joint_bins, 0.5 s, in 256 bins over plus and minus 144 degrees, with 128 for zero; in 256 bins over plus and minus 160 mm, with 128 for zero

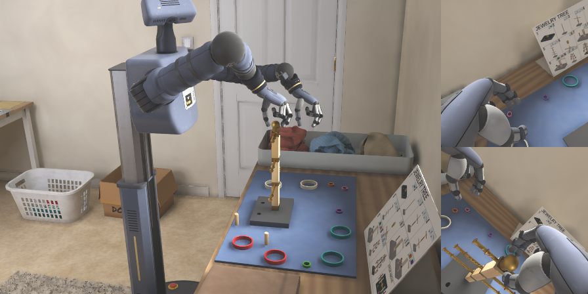R joints 120 20 -110 125 70 -71 102, 435 -2 369, 0 -1 -100, 99 15 -1, 36, tips 15 21 124, 23 71 125, 6 72 126, -10 41 65, -22 40 59. L joints 56 58 -55 118 59 -66 55, 530 186 311, -3 -30 -95, -100 10 0, 38, tips 15 -21 125, 24 -73 126, 6 -73 125, -10 -40 66, -22 -39 60. Torso joints 819. Base. Camera 654 -1616 892, -24 91 -35, 97 24 -4

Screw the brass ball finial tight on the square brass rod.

125 138 127 125 138 152 79 63 128 133 128 128 123 128 128 122 127 128 128 128 128 127 128 128 128 128 128 128 128 128 101 128 128 128 128 128 128 128 128 128 128 128 128 128 128 128 129 128 128 128
